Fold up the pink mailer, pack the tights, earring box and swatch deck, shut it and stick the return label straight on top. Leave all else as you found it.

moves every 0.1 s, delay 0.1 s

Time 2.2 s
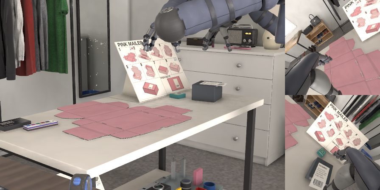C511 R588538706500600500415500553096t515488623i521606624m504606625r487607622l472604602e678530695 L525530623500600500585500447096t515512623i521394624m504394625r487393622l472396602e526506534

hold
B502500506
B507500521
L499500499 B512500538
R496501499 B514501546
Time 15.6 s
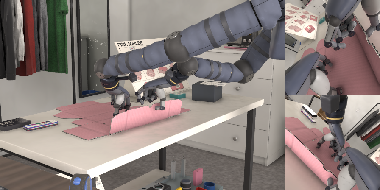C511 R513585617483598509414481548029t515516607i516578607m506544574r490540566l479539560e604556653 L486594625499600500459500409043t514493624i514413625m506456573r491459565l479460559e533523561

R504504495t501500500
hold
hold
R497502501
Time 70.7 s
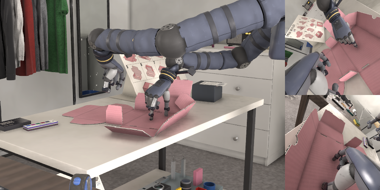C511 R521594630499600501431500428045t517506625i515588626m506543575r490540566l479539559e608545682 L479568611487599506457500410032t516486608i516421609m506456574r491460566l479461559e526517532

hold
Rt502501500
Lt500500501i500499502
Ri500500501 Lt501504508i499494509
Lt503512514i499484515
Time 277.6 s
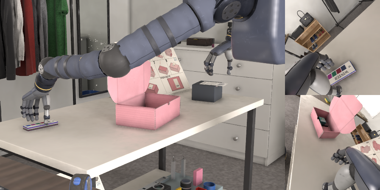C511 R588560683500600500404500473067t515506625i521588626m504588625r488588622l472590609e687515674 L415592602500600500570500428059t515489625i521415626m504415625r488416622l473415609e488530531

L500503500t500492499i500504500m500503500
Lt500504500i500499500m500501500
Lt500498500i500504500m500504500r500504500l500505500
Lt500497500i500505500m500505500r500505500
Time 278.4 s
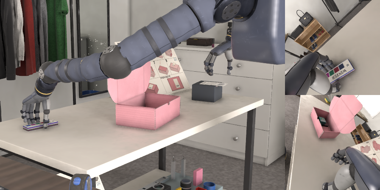C511 R588561683500600500404500473067t515506625i521588626m504588625r488588622l472590609e687515674 L415594602500600500570500428043t515481624i521424626m504423625r488423622l473422609e489531532

Lt500496500i500506500m500505500r500505500l500505500
Lt500496500i500506500m500505500r500505500l500505500
Lt500501500i500501500m500505500r500505500l500505500
Lt500499500i500502500m500501500r500507500l500506500
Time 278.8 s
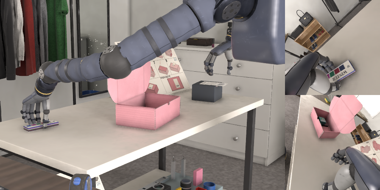C511 R588561683500600500404500473067t515506625i521588626m504588625r488588622l472590609e687515674 L415594602500600500570500428034t515478625i521430626m504429625r488429622l472428609e489531532

Lt500491498i500505498
Lt500483496i500509498m500501499r500501499
Lt501480495i500510497m500504498r500504499
Lt500482496
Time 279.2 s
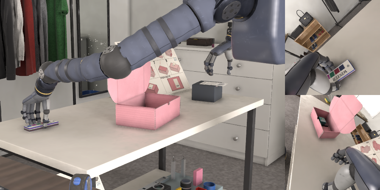C511 R588561683500600500404500473067t515506625i521588626m504588625r488588622l472590609e687515674 L415594602500600500570500428032t516478624i521431625m504431625r487432622l472434609e489531532

Li500511497r500504499
Lr501505499
Lt500482496
hold
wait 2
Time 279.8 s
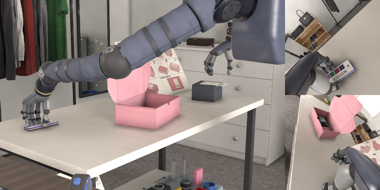C511 R588561683500600500404500473067t515506625i521588626m504588625r488588622l472590609e687515674 L415594602500600500570500428031t516478624i521432625m504431625r488433622l472434609e489531532

L500499500
L500492500
L500482500
L500471500
L500464499
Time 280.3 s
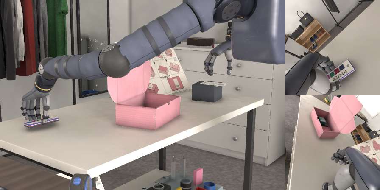C511 R588561683500600500404500473067t515506625i521588626m504588625r488588622l472590609e687515674 L415589602500600500570500428031t516478624i521432625m504431625r488433622l472434609e488530530

L500461500
L500461500
L500462500
L501465500
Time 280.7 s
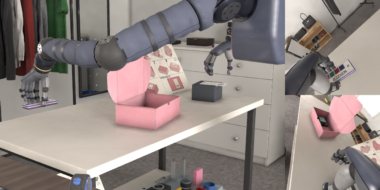C511 R588561683500600500404500473067t515506625i521588626m504588625r488588622l472590609e687515674 L415573602500600500570500428031t516478624i521432625m504431625r488433622l472434609e486524526

L500477500
L500492500
hold
hold
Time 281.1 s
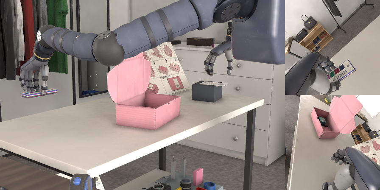C511 R588560683500600500404500473067t515506625i521588626m504588625r488588622l472590609e687515674 L415565602500600500570500428031t516478624i521432625m504431625r488433622l472434609e485521525

hold
L520499491500503500500
L541498483500505500500e506489455
L550498479500507500500e508480448
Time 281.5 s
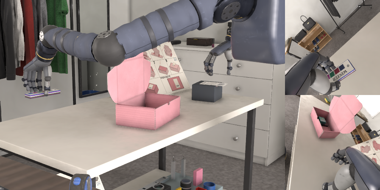C511 R588561683500600500404500473067t515506625i521588626m504588625r488588622l472590609e687515674 L421565600500600500568500426031t516478624i521432625m504431625r488433622l472434609e485521522

L550498479500507500500
L550498480500507499500
L550498481500507499500
L549498481500507499500
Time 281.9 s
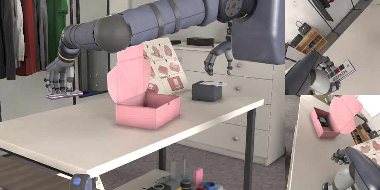C511 R588560683500600500404500473067t515506625i521588626m504588625r488588622l472590609e687515674 L442564591499600500560500420031t516478624i521432625m504431625r488433622l472434609e489509501

L550498480500507499500
L551499480500507499500
L551499481500508499500
L551499484500508498500
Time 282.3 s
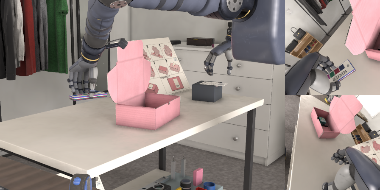C511 R588560683500600500404500473067t515506625i521588626m504588625r488588622l472590609e687515674 L463564583498600500551500414031t516478624i521432625m504431625r488433622l472434609e491483492

L551498488500509498500
L552499497500512499500
L551500507500515499500
L545500520500516499500
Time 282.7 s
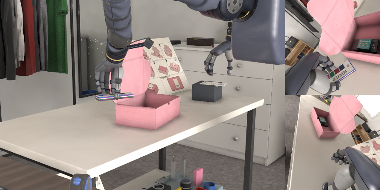C511 R588560683500600500404500473067t515506625i521588626m504588625r488588622l472590609e687515674 L485563580500600500537500407031t516478624i521432625m504431625r488433622l472434609e495470491

L539501530500517500500
L532502538500518500500
L527501543500518499500e495597515
L524501545500518499500
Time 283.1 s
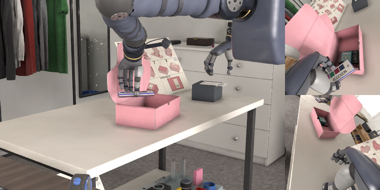C511 R588561683500600500404500473067t515506625i521588626m504588625r488588622l472590609e687515674 L501564594500600500512500401031t516478624i521432625m504431625r488433622l472434609e491489492

L523500548500519500500
L524501548500518500500
L524500548501518500500
L523500547501518500500t499482496i499510498m500502500r500505498
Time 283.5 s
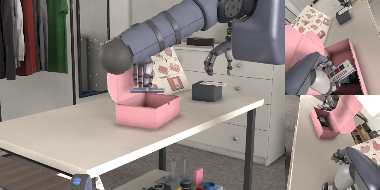C511 R588561683500600500404500473067t515506625i521588626m504588625r488588622l472590609e687515674 L511564614501600500485500401031t516478624i521432625m504431625r488433622l472434609e490524510

L523502546501517500500
L521507543501516500500
L518510537500514500500
L511508522500508501500
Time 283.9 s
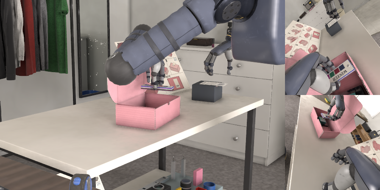C511 R588560683500600500404500473067t515506625i521588626m504588625r488588622l472590609e687515674 L520565632501600500463500407031t516478624i521432626m504431625r487433622l472434609e492536535

L504503507
L500500499501500500500
hold
hold
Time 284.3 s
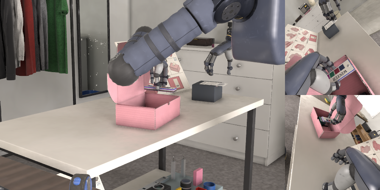C511 R588560683500600500404500473067t515506625i521588626m504588625r488588622l472590609e687516674 L523567637500600500456500410031t516478624i521432626m504431625r487433622l472434609e493538542

hold
hold
L499499500
hold
